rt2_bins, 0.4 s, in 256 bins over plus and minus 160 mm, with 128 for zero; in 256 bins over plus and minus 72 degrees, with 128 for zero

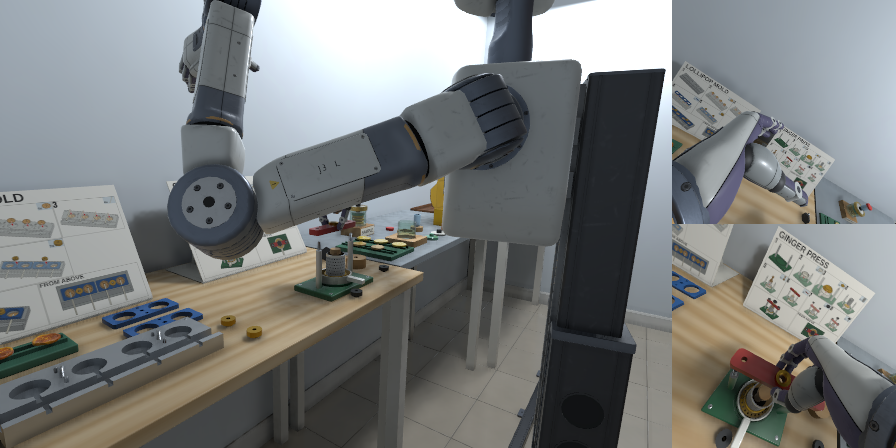R 448 -141 168, 3 17 -98, 98 -19 0, 27, tips 15 26 124, 24 67 125, 6 67 125, -10 42 57, -22 42 52. L 552 138 510, 24 -91 -34, -95 -29 9, 96, tips 15 12 123, 21 -106 124, 4 -106 125, -13 -107 122, -28 -104 102. Base. Camera 2 779 368, 42 -89 -19, -90 -43 1

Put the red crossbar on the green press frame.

0 124 130 123 128 128 128 224 128 128 128 128 128 128 128 128 128 128 128 128 128 128 128 128 128 128 128 128 128 0 128 128 128 128 128 128 128 128 128 128 128 128 128 128 128 128 128 128
